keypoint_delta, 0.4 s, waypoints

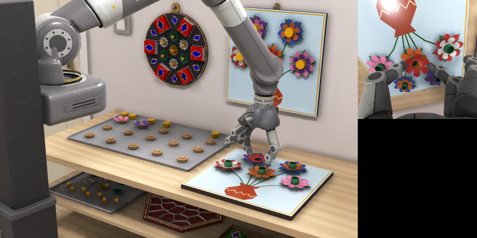R 256 643 1536, -2 100 3, -62 -4 79, 50, tips 0 -38 176, 30 114 165, 0 35 178, -30 114 165. Base. Camera 1527, 0 32 95, 100 -1 0

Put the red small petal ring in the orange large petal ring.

R506516493486499506514501490t500502500m500497499r500500500 B500500501
